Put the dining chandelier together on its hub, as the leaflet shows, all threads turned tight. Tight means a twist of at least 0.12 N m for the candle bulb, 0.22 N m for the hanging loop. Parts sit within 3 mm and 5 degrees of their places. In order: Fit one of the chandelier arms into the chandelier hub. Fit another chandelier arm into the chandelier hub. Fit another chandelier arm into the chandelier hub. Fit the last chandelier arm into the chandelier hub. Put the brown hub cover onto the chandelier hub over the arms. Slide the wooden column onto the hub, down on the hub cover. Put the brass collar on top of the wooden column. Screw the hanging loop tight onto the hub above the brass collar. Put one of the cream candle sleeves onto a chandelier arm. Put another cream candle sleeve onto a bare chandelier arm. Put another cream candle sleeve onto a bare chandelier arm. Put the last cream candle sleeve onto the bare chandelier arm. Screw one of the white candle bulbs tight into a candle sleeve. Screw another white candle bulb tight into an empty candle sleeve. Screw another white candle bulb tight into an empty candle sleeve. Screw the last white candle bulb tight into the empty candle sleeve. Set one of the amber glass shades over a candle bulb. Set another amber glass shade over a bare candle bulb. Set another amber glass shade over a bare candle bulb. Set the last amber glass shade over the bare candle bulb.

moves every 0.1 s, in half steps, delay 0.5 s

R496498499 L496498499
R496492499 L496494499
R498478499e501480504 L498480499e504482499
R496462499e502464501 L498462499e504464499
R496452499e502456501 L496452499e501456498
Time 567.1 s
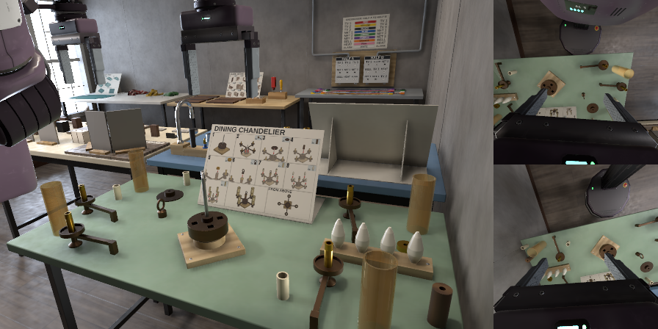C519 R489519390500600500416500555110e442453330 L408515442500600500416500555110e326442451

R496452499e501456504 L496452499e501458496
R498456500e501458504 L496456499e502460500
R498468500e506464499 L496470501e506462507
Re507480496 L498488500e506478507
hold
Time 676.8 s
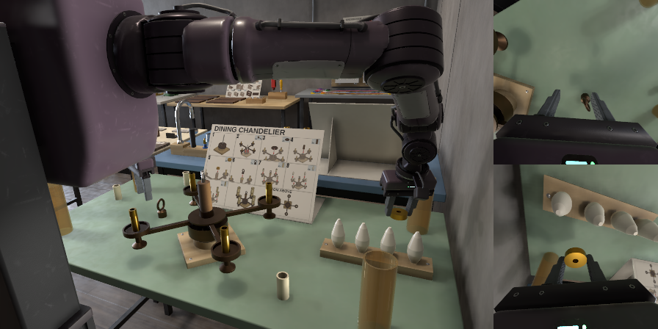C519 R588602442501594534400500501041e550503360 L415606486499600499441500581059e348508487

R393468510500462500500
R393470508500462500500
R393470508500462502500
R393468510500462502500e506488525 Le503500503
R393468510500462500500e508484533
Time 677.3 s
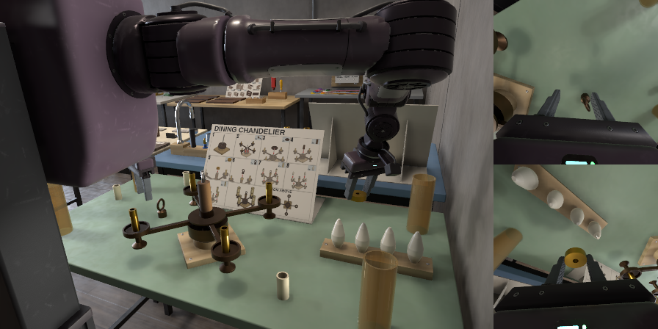C519 R561592445488594532406500465041e549502355 L415606486499600499441500581059e348508487

R395466509500462500500
R394470505500462500500
R395468507500462500500
R395468507500462500500
R395468507500462500500e502474574
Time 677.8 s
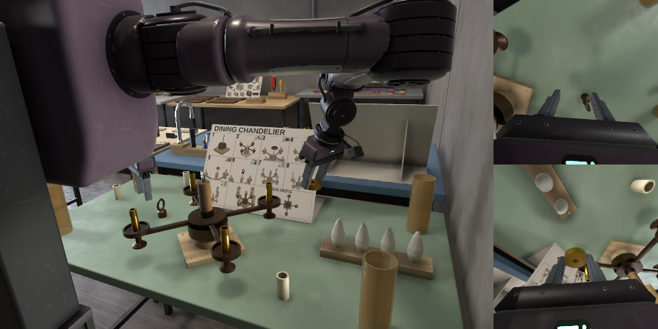C519 R529583448477594525427501432041e549500358 L415606486499600499441500581059e348508487

R395468507500462502500e497470579
R395468507500462502500
R397468507500464500500
R399470506500466500500
R407476506500472502500
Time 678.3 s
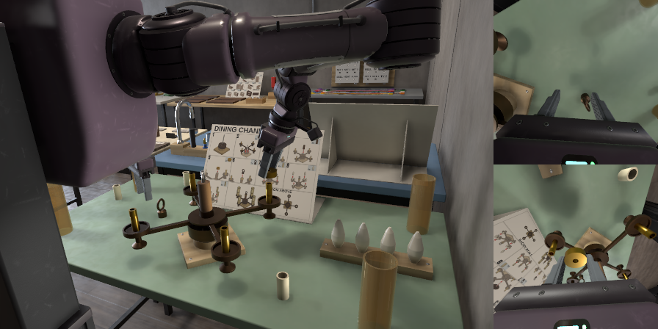C519 R501575451470594515456501410041e551495373 L415606486499600499441500581059e348508487

R419490506500480502500e471482575
R443502504500486500500
R473512500
R492516500500498502500
R500514498
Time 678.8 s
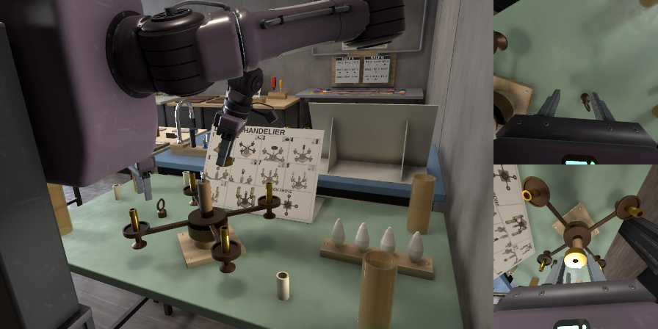C519 R476568453467594505485500401041e547489396 L415606486499600499441500581059e348508487

R499508496
hold
hold
hold
hold
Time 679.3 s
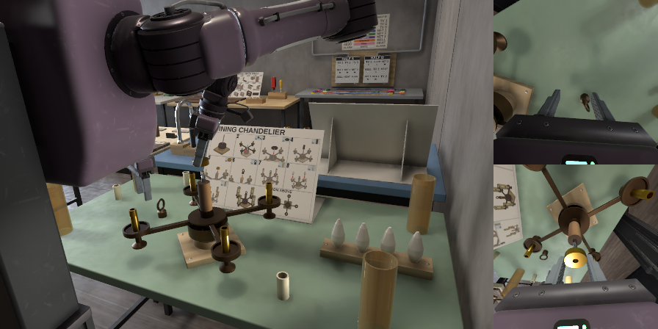C519 R465570454466594502494500400041e544488405 L415606486499600499441500581059e348508487

hold
R503500497
hold
hold
hold
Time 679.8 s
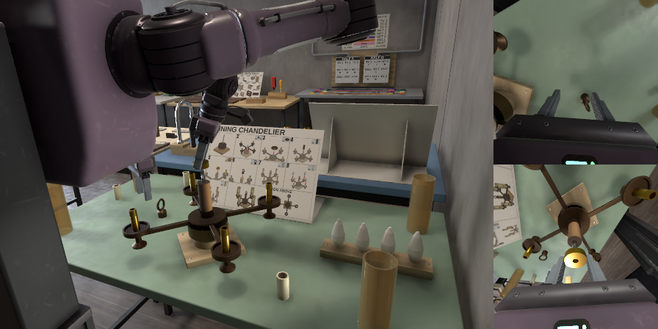C519 R465571454466594502494500400041e544488405 L415606486499600499441500581059e348508487

R500500498
R500506498
R501510498
R501508498
R500506498
R500506498
R500508498
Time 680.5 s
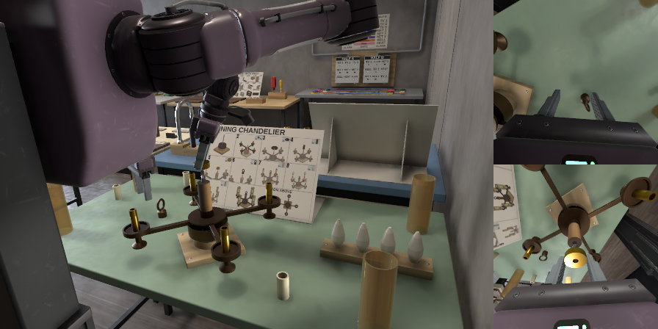C519 R466572454466594502494500400041e544489404 L415606486499600499441500581059e348508487

R500508498
R500506498
hold
hold
R499514496
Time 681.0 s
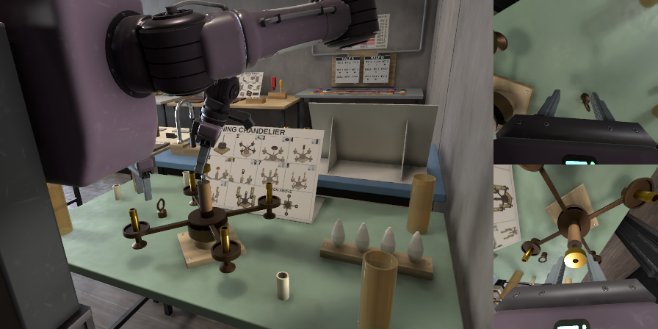C519 R466574454466594502494500400041e544490405 L415606486499600499441500581059e348508487

R499528496
R500526498
R500518498
R500514498
R501508498
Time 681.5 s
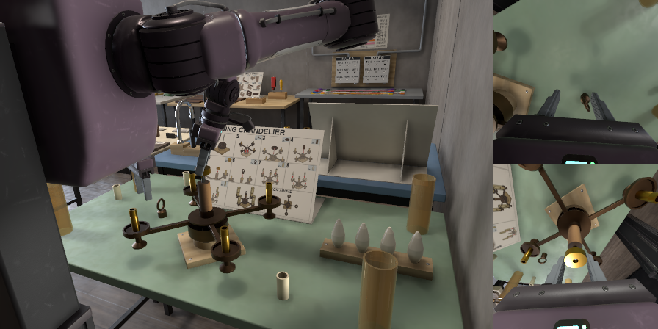C519 R466575454466594502494500400041e544491405 L415606486499600499441500581059e348508487

R501504498
hold
hold
R501500496500500500520 L500500498500500500470
hold
